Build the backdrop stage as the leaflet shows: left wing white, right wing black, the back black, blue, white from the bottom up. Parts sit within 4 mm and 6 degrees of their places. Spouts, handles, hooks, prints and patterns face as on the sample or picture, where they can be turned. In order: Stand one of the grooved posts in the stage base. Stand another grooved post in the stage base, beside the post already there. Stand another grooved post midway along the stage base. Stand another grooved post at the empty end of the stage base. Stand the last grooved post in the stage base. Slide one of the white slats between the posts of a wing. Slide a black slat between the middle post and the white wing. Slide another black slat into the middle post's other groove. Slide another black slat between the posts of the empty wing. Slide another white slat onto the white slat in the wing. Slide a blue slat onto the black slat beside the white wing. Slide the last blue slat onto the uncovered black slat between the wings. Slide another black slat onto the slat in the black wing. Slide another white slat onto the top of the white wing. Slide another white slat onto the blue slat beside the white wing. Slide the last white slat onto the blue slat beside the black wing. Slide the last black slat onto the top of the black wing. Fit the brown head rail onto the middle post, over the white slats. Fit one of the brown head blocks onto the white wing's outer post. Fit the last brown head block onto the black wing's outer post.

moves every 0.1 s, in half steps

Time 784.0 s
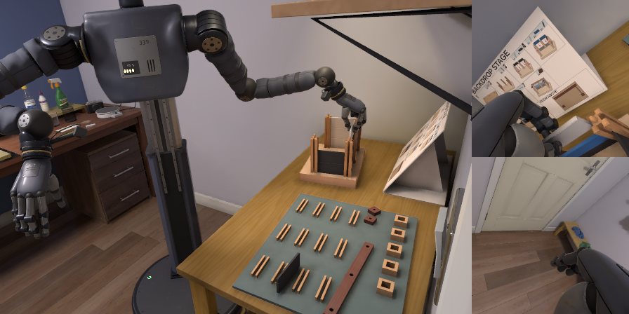C525 R384601411500600500512500401096t515488623i521606624m504606625r487607622l472604602e306543466 L601613540507598516408500538002t515464624i524447626m506446625r490459559l478459554e505576577

L500538500
L498540501
L498532501
L500522500
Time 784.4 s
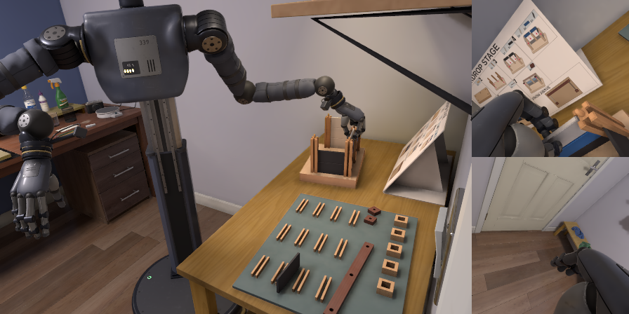C525 R384601411500600500512500401096t515488623i521606624m504606625r487607622l472604602e306543466 L601621540507598516408500538002t515464624i524447626m506446625r490459559l478459554e504578576

hold
hold
L500502500
hold
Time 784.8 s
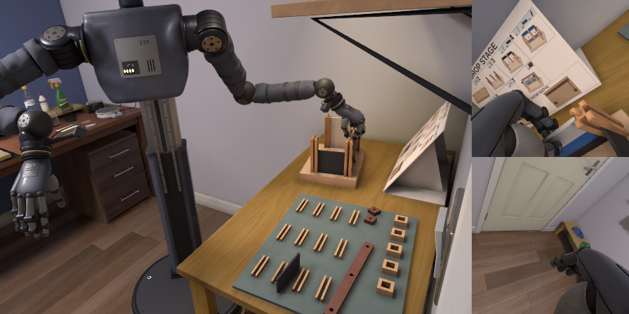C525 R384601411500600500512500401096t515488623i521606624m504606625r487607622l472604602e306543466 L601622540507598516408500538002t515464624i524447625m506446625r490459559l478459554e503579575

Lt501495499i499502500
L500500500t500498500i500501500m500501500
L500498500t500501500i500499500m500499500
Lt500502500i500498500m500498500
L500494500t500503500i500496500m500496500
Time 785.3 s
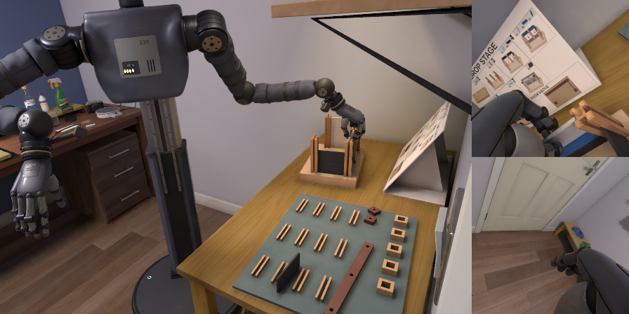C525 R384601411500600500512500401096t515488623i521606624m504606625r487607622l472604602e306543466 L601622540507598516408500538005t515465625i524446626m506445625r490459559l478459554e503579575

L500476500t500504500i500496500m500495500
L500456500t500509500i500487500m500489500r500500502l501501502
L499438498t501506500i500490500m500491500r500501505l501501504
L494430492
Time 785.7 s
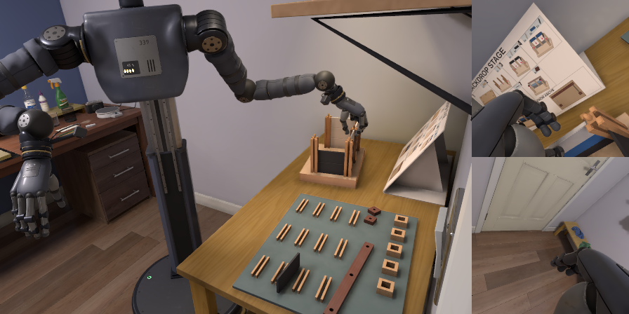C525 R384601411500600500512500401096t515488623i521606624m504606625r487607622l472604602e306543466 L601613540507598516408501538022t515473625i524435626m506435625r490459562l479460556e505576577

L482444471r500501503l500501503
L467468445500502500500r500500502l500500502
L453494423500504500500
L446514413499506503500
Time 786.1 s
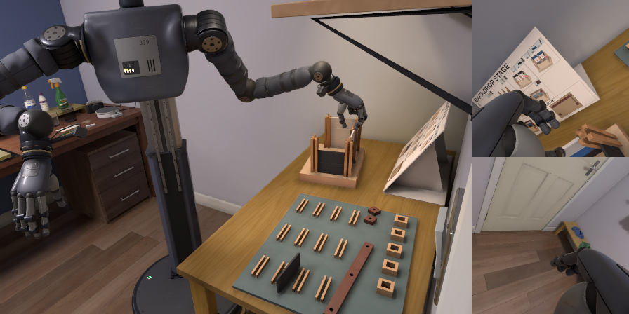C525 R384601411500600500512500401096t515488623i521606624m504606625r487607622l472604602e306543466 L595606529508598516408501540025t515473625i524433626m506433626r490460565l478461559e505577576

L443524407499506503500r500500501
L443526407500506500500
L444526409500506500500
L444526409498506501500e494526463
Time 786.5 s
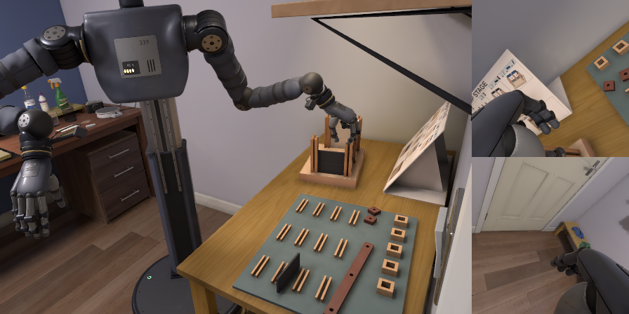C525 R384601411500600500512500401096t515488623i521606624m504606625r487607622l472604602e306543466 L582611509508598516410500544025t515473625i524433626m506433626r490460566l478461559e503584568

L443528407498506501500e495526460
L443528407498506501500e493526452
L443526407498506501500
L444526409498506501500
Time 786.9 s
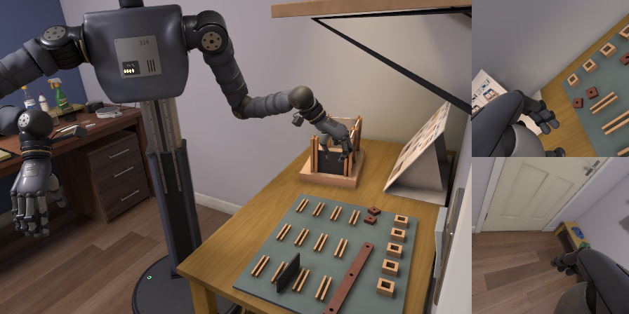C525 R384601411500600500512500401096t515488623i521606624m504606625r487607622l472604602e306543466 L570617489508599515412500548025t515473625i524433626m506433626r490460566l478461559e501590558

L444528409501506502500
L444528409501506502500
L444526409498506501500
L443526407498506501500e490516441
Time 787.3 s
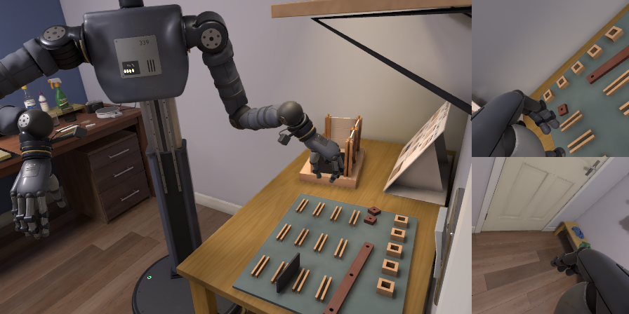C525 R384601411500600500512500401096t515488623i521606624m504606625r487607622l472604602e306543466 L558623469508599514414500551025t515473625i524433626m506433626r490460566l478461559e498595545

L443528407498506501500e509508449
L444528409e510506447
L445528411498504501500
L444528409498506501500e496504435
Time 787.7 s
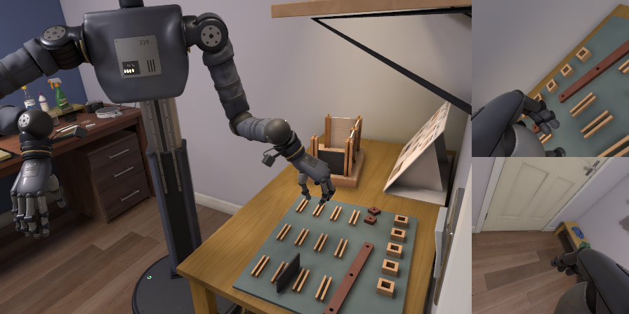C525 R384601411500600500512500401096t515488623i521606624m504606625r487607622l472604602e306543466 L545629449509599513416500554025t515473625i524433626m506433626r490460566l478461559e498597532

L442528408500506500500e506500438
L442528410500506500500e502498433
L442530410498506501500e505494431
L444528409498506501500e505490429
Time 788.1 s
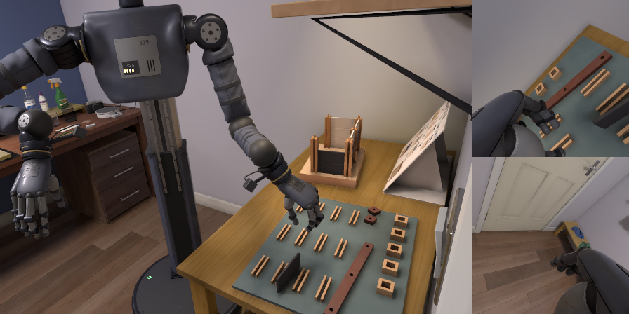C525 R384601411500600500512500401096t515488623i521606624m504606625r487607622l472604602e306543466 L533635429509599513419500558025t515473625i524433626m506433626r490460566l478461559e499596518

L446528413498506501500e509486430
L449526420498506501500e499486432
L463522440498504501500e500486447
L475518461e507488464
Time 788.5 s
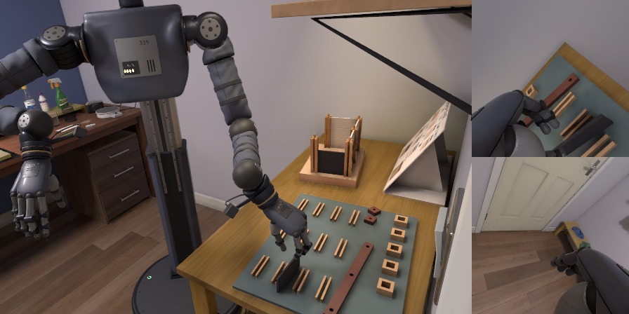C525 R384601411500600500512500401096t515488623i521606624m504606625r487607622l472604602e306543466 L522641412510599512421500561025t515473625i524433626m506433626r490460566l478461559e499593503

L490510483e510492484
hold
hold
hold
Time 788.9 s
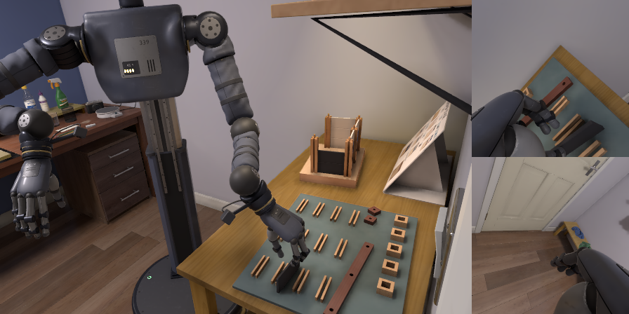C525 R384601411500600500512500401096t515488623i521606624m504606625r487607622l472604602e306543466 L521642410509599512421500561025t515473625i524433626m506433626r490460566l478461559e501592501

L498514501t500494500i500506500m500505500
L498528501501502502500i500507500
L498538501t500494500i500507500m500506500
L500540500t500494500i500507500m500506500
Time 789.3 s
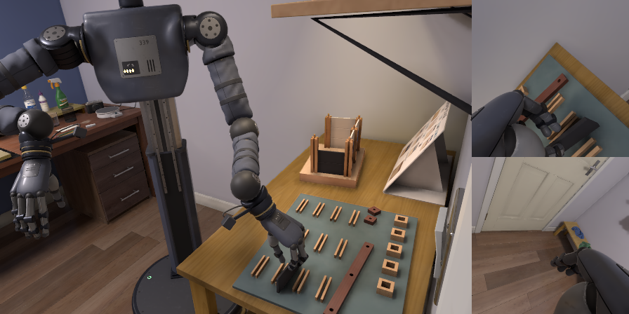C525 R384601411500600500512500401096t515488623i521606624m504606625r487607622l472604602e306543466 L521648410509599512421499562014t515468625i524440626m506438626r490460566l478461559e500592501

L498534501t500494500i500507500m500506500
L498522501t500494499i500508499m500506499
L500510500t500494499m500506499
Lt500499499i499502499m500505500
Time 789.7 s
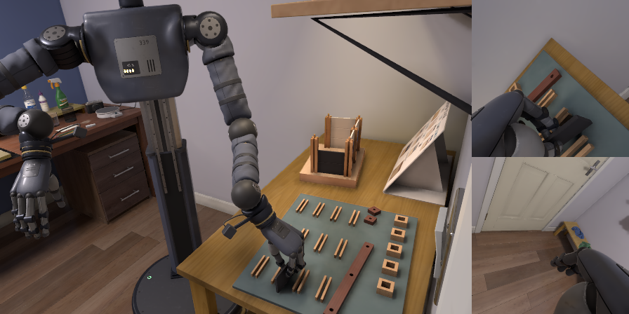C525 R384601411500600500512500401096t515488623i521606624m504606625r487607622l472604602e306543466 L520653410509599512421499562003t515463625i525446626m506445625r490460566l478461559e499592500

Lt500498499i499503499m500499500
Lt500493498i498505499m500501499r500500499l501500499
L500498500t500491498r500500497l501500497
L500482500i499505498m500502499
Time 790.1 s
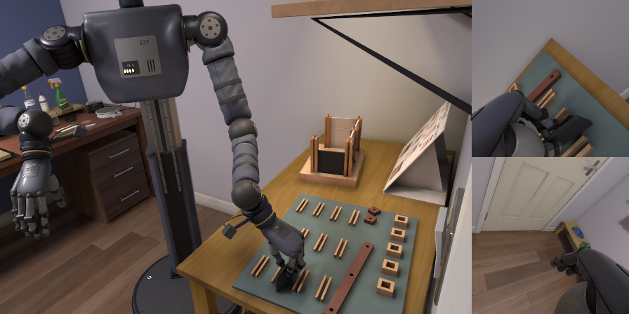C525 R384601411500600500512500401096t515488623i521606624m504606625r487607622l472604602e306543466 L520653410509599512421499562002t515463625i524446627m506445625r490460565l479461558e499592500

L502462504t501493498r500500497
L507452514m500503498r500500497l500500498
L513454527500498500500l500500498
L515464533500490500500
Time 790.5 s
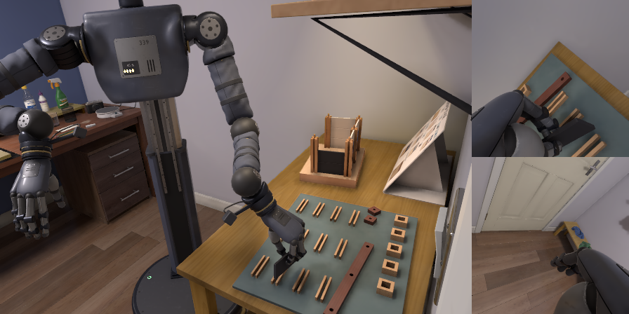C525 R384601411500600500512500401096t515488623i521606624m504606625r487607622l472604602e306543466 L522644413509599512421500562002t515463625i525447626m507445625r490460561l479460555e501593504

L519474535500480500500r500499498l500499498
L526476552500470500500
L537474573500464500500
L543470586500462500500
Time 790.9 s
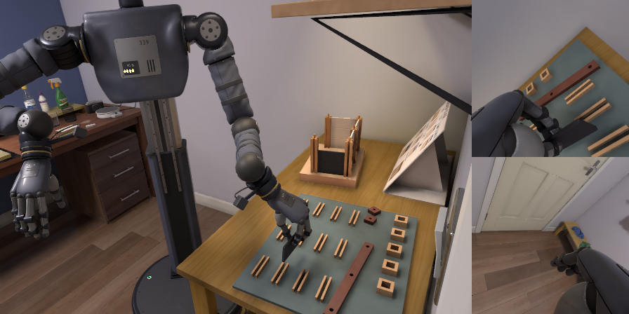C525 R384601411500600500512500401096t515488623i521606624m504606625r487607622l472604602e306543466 L527638424506599513410500544002t515463625i524447626m507445625r490459559l478459553e501595511

L544468590502462499500e511506548
L545468592502462499500
L545468592502462499500
L546468593501462502500
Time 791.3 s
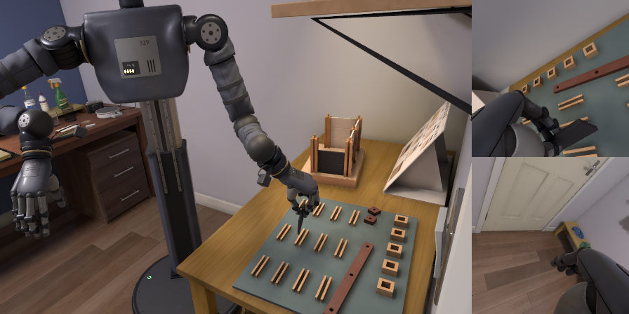C525 R384601411500600500512500401096t515488623i521606624m504606625r487607622l472604602e306543466 L537631444502599514401500517002t515463625i524447626m507445625r490459559l478459553e503596522

L546466593501462502500
L547466595502462499500t503493498i499503499r500499499
L547468595502462499500e508494540
L545470592502462499500e508494536
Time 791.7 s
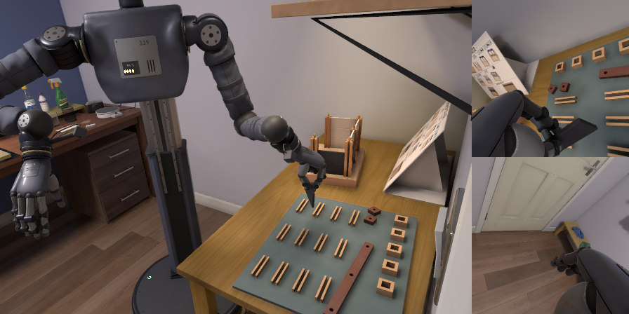C525 R384601411500600500512500401096t515488623i521606624m504606625r487607622l472604602e306543466 L547624465498599514401499489002t515463625i524447626m507445625r490459559l478459553e503595532

L543470586502462499500e505496529
L541470582500462500500e500498520
L540470581500462500500e486504507
L541470582503462501500e461512483
